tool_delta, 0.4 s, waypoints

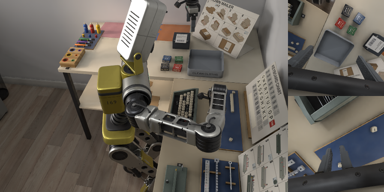R 268 977 814, -1 100 0, 48 0 88, 20. L 215 734 1344, 0 100 0, -7 0 100, 110. Base. Camera 1051, -5 69 72, 100 7 0

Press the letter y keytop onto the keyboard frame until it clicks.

R404494538500499520500 L500500500500500500500 B500500500
